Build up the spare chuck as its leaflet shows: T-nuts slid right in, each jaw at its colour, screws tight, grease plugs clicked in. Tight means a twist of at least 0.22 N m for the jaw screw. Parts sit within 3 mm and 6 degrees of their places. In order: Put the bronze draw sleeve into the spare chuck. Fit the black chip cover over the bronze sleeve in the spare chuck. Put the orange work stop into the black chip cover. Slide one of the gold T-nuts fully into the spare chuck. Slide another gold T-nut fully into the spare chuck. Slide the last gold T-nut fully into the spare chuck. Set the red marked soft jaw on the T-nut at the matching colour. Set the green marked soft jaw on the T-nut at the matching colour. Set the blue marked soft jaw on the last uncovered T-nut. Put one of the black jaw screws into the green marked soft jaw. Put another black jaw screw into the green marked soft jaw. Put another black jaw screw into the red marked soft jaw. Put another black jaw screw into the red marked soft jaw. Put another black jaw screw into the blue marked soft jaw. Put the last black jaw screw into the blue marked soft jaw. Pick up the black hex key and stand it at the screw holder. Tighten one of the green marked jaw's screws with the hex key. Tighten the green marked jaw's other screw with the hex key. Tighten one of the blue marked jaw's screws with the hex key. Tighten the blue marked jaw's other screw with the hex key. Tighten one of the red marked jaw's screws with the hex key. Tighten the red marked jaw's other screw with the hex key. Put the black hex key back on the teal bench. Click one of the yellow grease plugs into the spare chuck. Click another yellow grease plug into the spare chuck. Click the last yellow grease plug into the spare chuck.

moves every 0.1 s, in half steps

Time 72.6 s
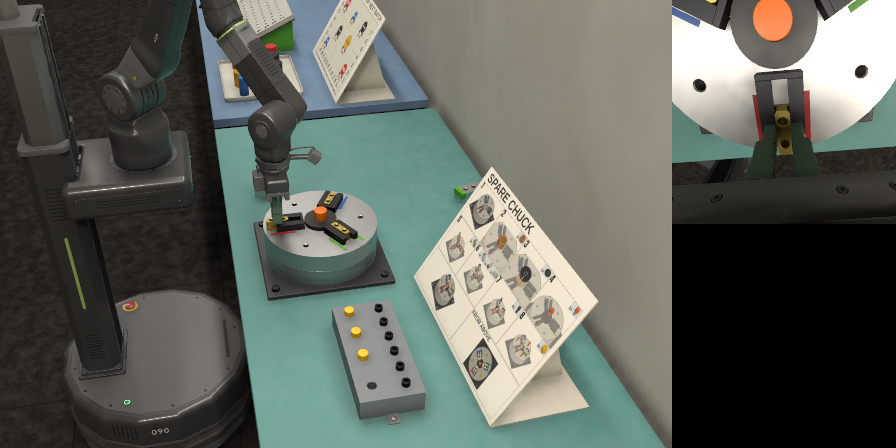C535 R469735582500600499521499402014e432600621

R533500509
R527500509
R521500507
R513500504
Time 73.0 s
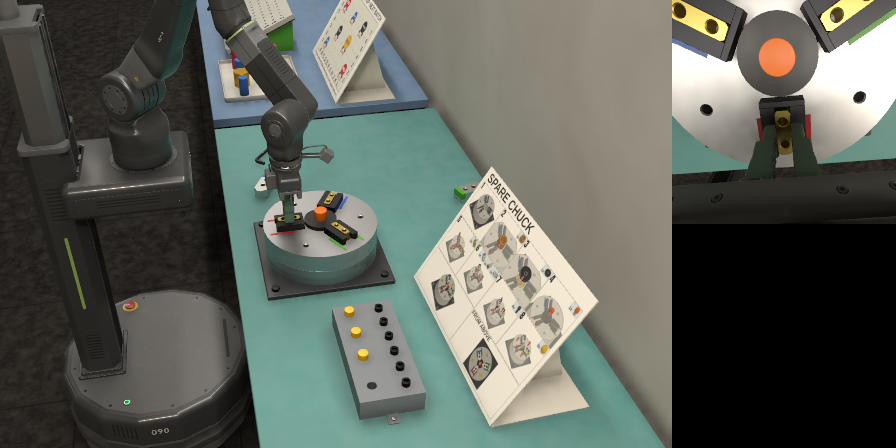C535 R474735583500600499521499402014e435601622

hold
R501500503
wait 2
R501500503500500500510
hold
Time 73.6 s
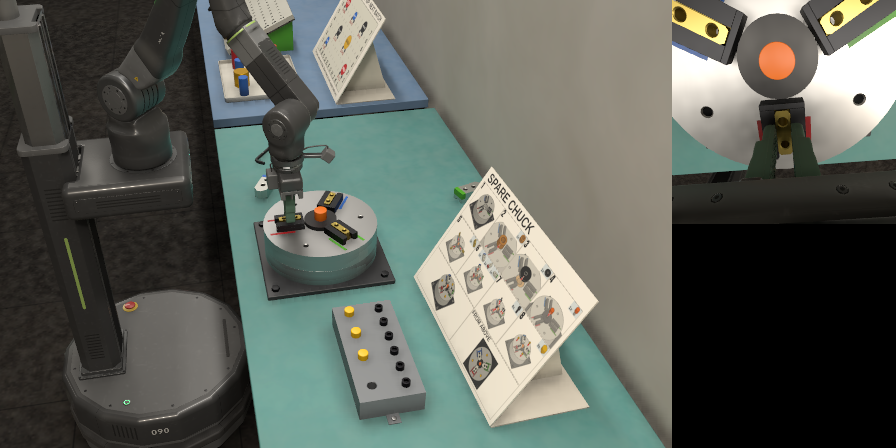C535 R474735583500600499521500402014e435602622

hold
hold
hold
hold
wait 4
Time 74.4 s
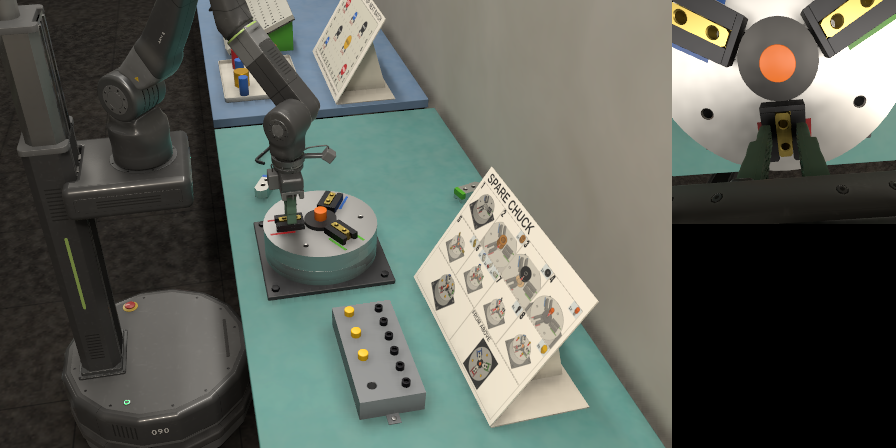C535 R475735584500600500521500402024e435602622

R497492501
R497480501
R497462501
R497442501
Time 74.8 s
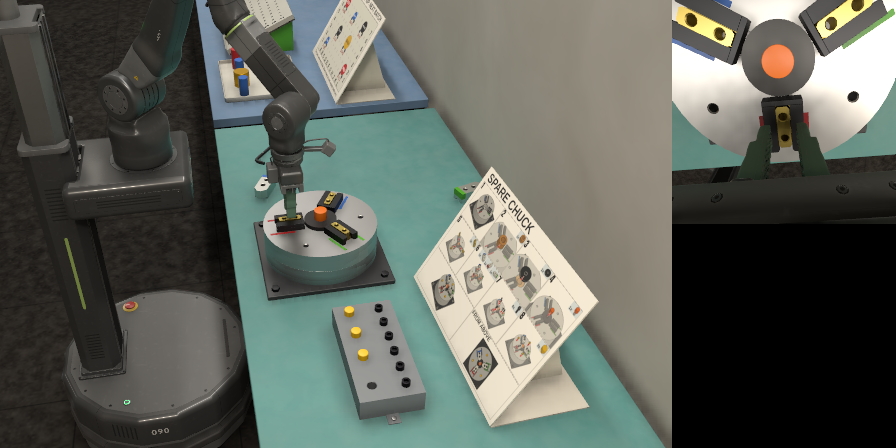C535 R475729583500600499521500402024e433600624

R497440501
R497454501
R499474502
hold
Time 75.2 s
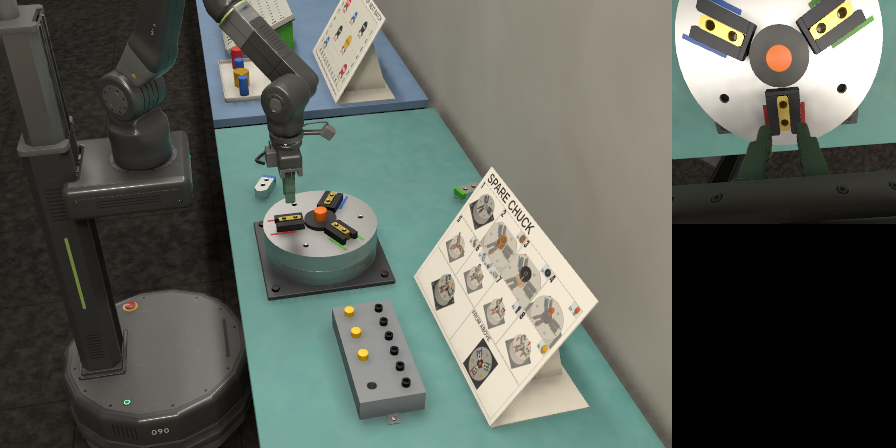C535 R475721583500600499521500402024e427596626

R499496502
hold
hold
B501497500
B502487500
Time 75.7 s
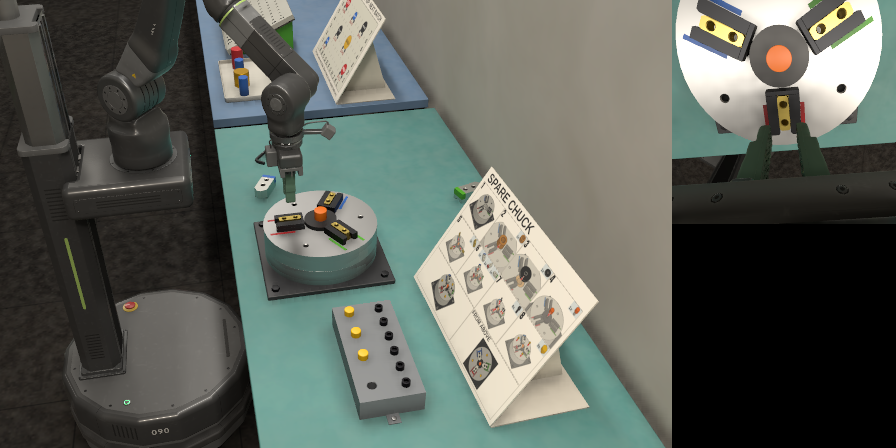C535 R475721583500600499521499402024e427595626

B504473500
R499502496 B506459500
B508449501
B509443501
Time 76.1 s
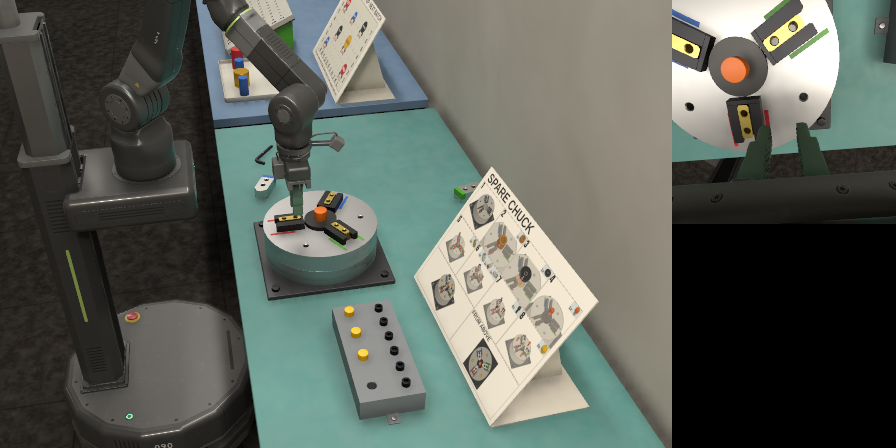C535 R480721568500600499521499402024e432595611

B510441501
B510442500
B509446500
B507453500
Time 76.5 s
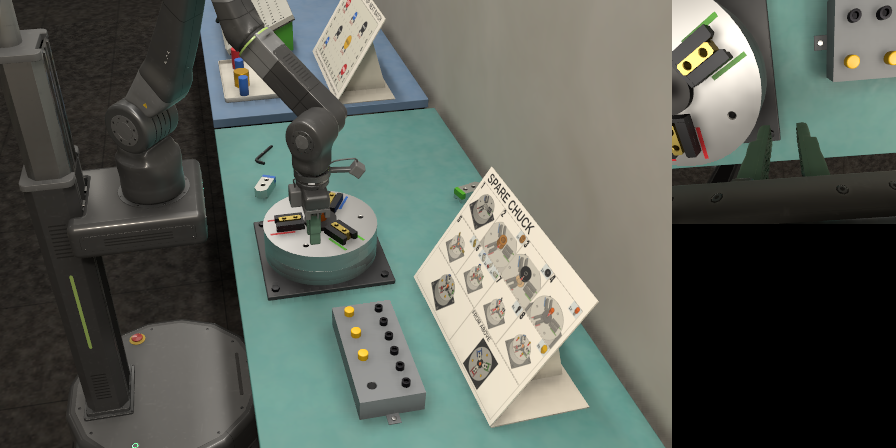C535 R490721544500600500521500402024e442596588

B505464501
B504478500
hold
hold
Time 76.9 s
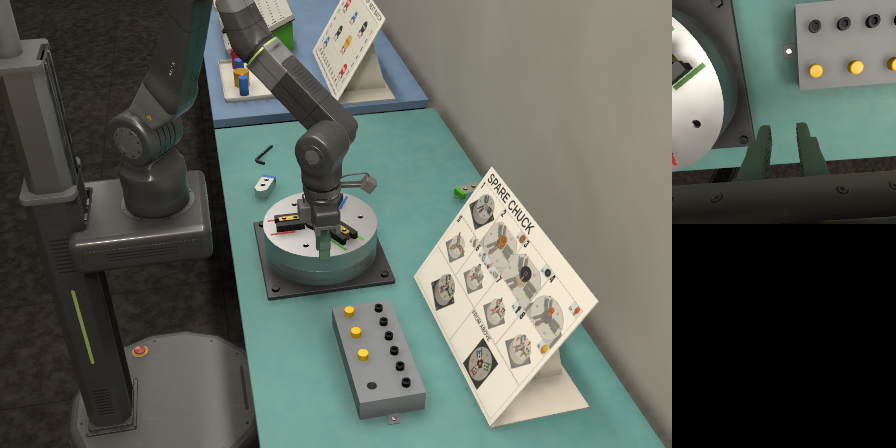C535 R494721534500600500521500402024e445595578

hold
hold
hold
hold
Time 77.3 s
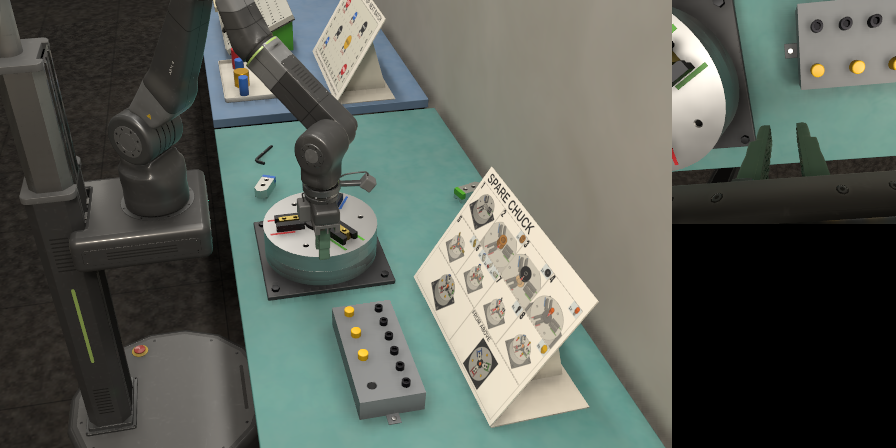C535 R494721535500600500521500402024e446596578

hold
R499496502
R501484504
R504474512500498500524
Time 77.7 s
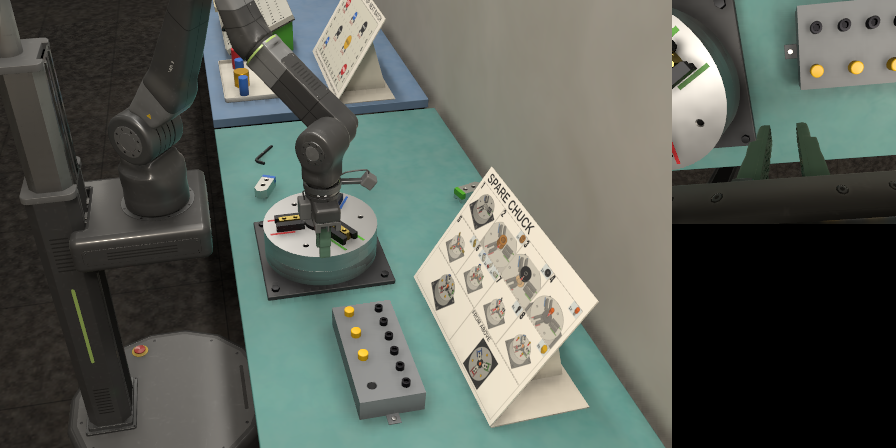C535 R494719535500600499521500402024e445595578

R520480536500496500500
R537498561500492500500
R556514579500490500500
R567522590500488500500
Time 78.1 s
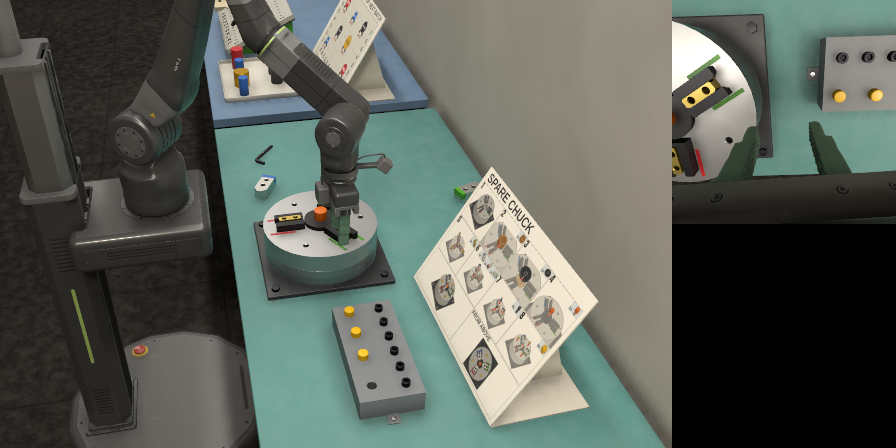C535 R504719549499600499527500404048e447595584

R575524592500488500500
R578522591501488498500
R581520588501488498500
R584520584503490499500
